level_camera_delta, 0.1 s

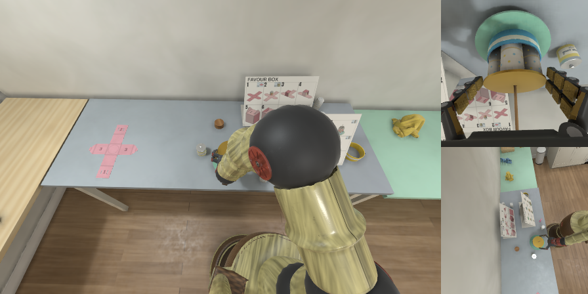R 50 796 438, 9 75 66, -99 -1 15, 125. Base. Camera 1779, 0 85 52, 100 0 0

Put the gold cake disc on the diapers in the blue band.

R500500500500500500507 B500500500
